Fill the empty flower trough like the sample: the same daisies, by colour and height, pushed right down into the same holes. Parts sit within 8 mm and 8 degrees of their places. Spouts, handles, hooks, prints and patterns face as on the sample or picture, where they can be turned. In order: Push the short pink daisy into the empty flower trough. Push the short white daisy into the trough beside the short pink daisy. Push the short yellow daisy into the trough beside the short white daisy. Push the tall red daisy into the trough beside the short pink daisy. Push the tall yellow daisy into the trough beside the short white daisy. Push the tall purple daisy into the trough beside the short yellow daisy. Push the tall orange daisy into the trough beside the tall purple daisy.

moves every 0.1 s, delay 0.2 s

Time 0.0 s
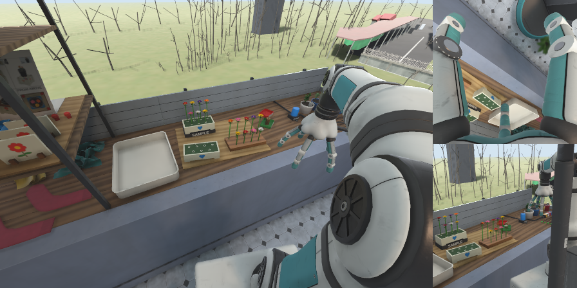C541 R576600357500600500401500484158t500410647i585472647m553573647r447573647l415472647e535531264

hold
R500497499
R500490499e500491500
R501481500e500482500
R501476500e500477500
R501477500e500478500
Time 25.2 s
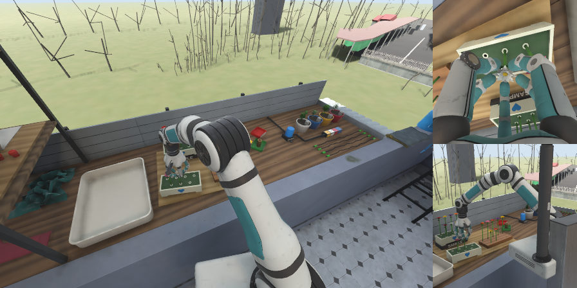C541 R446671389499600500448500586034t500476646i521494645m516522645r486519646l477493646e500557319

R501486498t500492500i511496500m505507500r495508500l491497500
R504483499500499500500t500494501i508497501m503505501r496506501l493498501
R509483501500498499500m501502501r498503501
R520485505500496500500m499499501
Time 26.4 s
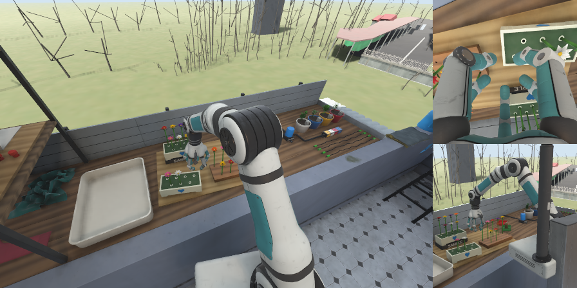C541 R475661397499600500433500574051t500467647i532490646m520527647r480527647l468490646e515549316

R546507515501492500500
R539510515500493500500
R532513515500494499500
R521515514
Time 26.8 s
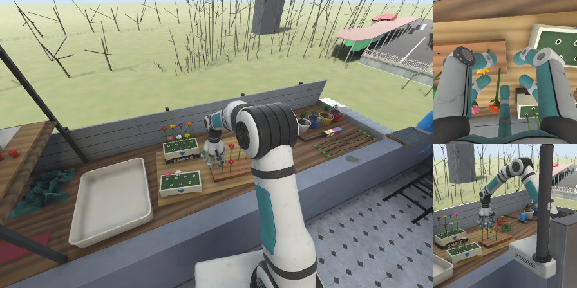C541 R496663403499600500424499565051t500467647i532490646m519527647r480527647l468490646e522549319

R511515512
R504512508
R499507504
hold
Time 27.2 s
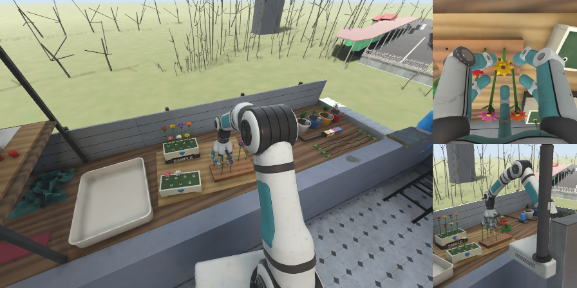C541 R505670409500600500421500561051t500467647i532490646m519527647r480527647l468490646e525553325

R500500499
hold
hold
R501504499t500503500i497501500m498497500r502497500l503501500
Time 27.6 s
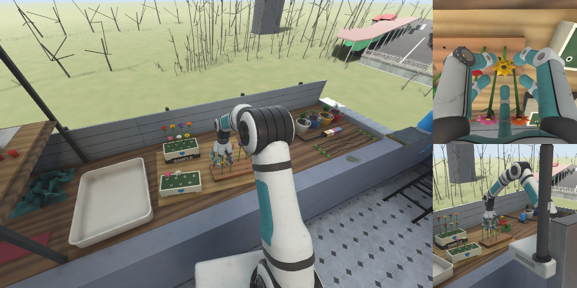C541 R505672411500600500421500561051t500467647i532490646m519527647r480527647l468490646e524554326

R501509499t500505500i496501500m497496500r503496500l504501500
R501509499t500505500i496501500m497496500r503495500l505501500
R501506499t500505500i496501500m497496500r503495500l505501500
R501502499t500505500i496501500m497496500r503495500l505502500
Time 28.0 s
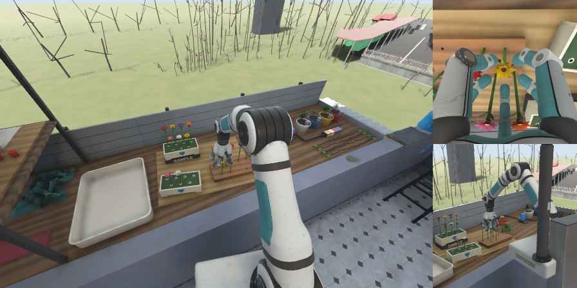C541 R505674411500600500421500561044t500470647i530490646m518524647r482525647l471491647e524555327

Rt500505500i496501500m497496500r504495500l505502500
Rt500505500i496502500m497496500r504495500l505502500
R501498499t500499500i496502500m500499500r501499499l500500499
R501494499i495502500l500500499
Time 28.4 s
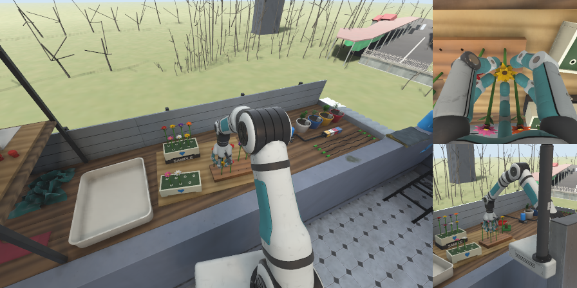C541 R505676411500600500421500561035t500475647i525492646m515520647r485521648l476492647e524556328

R502488499t500499499i498501500
R502479499500501501500t500506498i496501498m495495497r505493497l507502498
R500474498500503501500t500510497i492503495m493491495r508489495l511504496
R492474495500505500500
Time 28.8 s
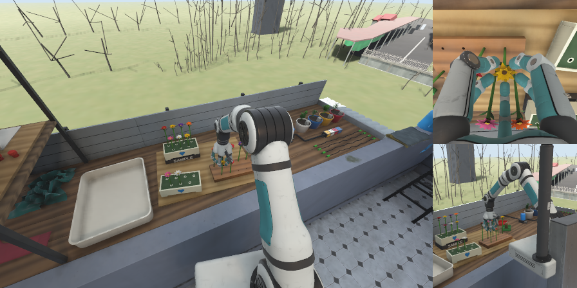C541 R505672410500600500421500561035t500474647i523493647m515520647r485521647l475492647e524555327

R483477491500507500500
R473480487500509500500t500507497i493502497
R466484483500511500500i494502497
R459487480500511500500
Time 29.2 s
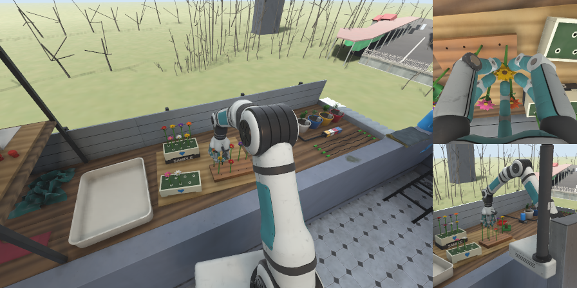C541 R500662408500600500426500568031t500477647i521493646m515519646r487519647l477493646e524551322

R456490479500511500500
R454492480500511500500t500508496i494503497m492492495r506491495l510503495
R455494480499510501500t500509496i493503497m491491495r507490495l511503495
R458497482499509501500i493503497m490490494r508489494l512504494
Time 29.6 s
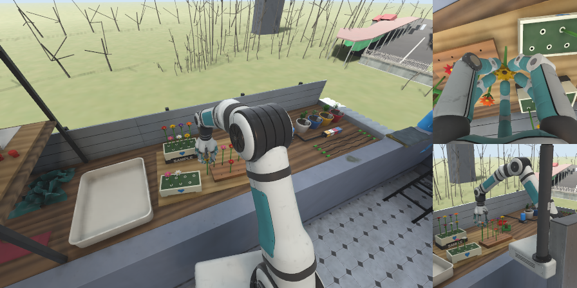C541 R482657400501600501438500579030t500477647i520493645m515518646r487518647l478493646e518548317

R463500484500507501500t500509496
R470501487m491490494
R478502490500501500500
R487504494
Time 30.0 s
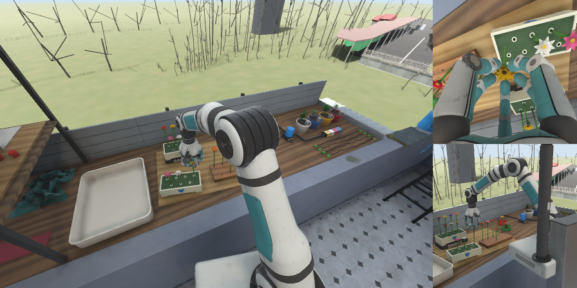C541 R464657393500600500448500585029t500477647i519494645m514518646r487518647l478493646e512549314

R495505497
R499503499500500501500i496502498m490491494r507489494
R501500499
hold
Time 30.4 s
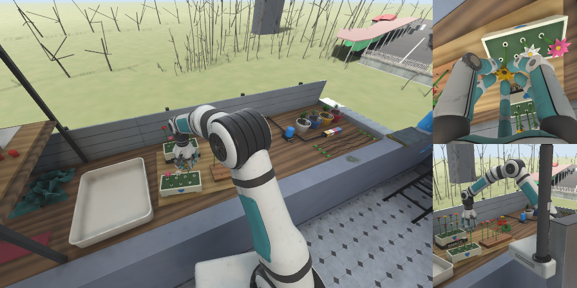C541 R459659391501600500448500586029t500477647i519494645m515518646r488518647l479493646e508550314

hold
R502501498t500510495
R502503497
R502504497
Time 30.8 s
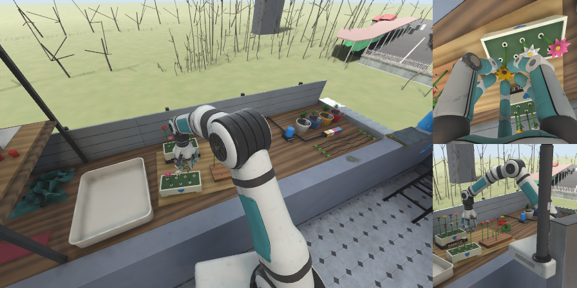C541 R459659391500600500448500586029t500477647i519494645m514518646r488518647l479493646e508550315

R502504498i497501499
R502507499
R501509499
R501506499
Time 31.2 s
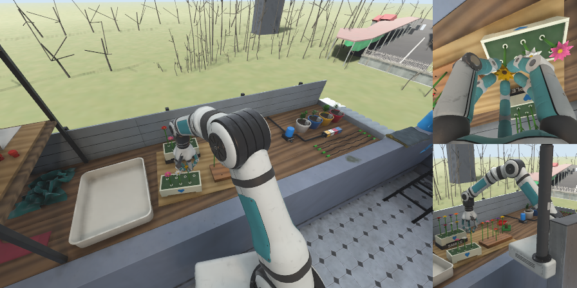C541 R459661391500600500448500586029t500477646i519494645m514518646r488518647l479493646e508550315

hold
hold
R501508500499500500500
R501515501498500499500m489492494r507488493
R501519501498500499500
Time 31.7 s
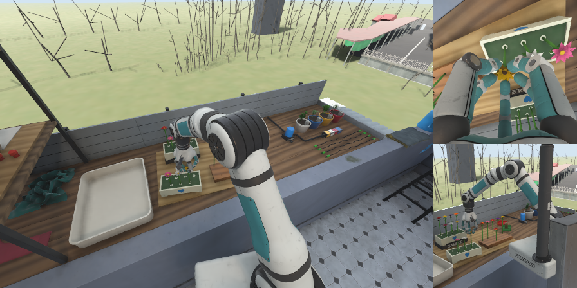C541 R459663391500600500448500586029t500477646i519494645m514518646r488518647l479493646e507551316

R501519501498500499500
R501516500
R502513499
R502509498
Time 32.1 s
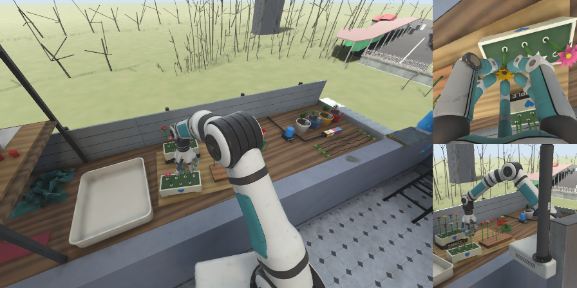C541 R459668392501600498448502586028t500477646i518494645m514518646r488517646l479493646e505554319

hold
hold
R502504498t500505498i499500499m494496497r503494497l506502497
R502503498t500501500i499500500m500499500r501500500l501500500
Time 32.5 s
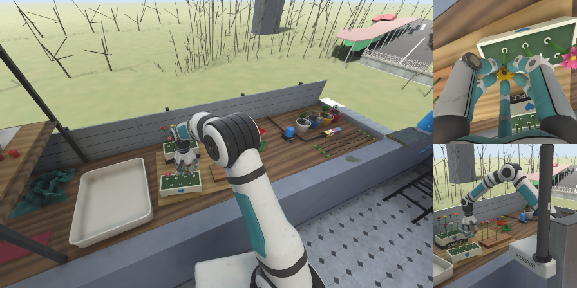C541 R458670392501600497448503586029t500477646i518494645m514518646r487517646l478493646e505555320

Rt500499500i501500500m500501500r500501500l499500500
R502502498m500501500
R502500498t500499500i502500500m500501500r499500500l499500500
R502497498t500499500m501501500r499500500
R502493497502500501500t500495500i506498501m503504500r497504500l496498500
R502487498503500501500t500490500i512496501m505508500r494509499l491496500
R506478501502499501500t500492500i510496501m504506500l492497500
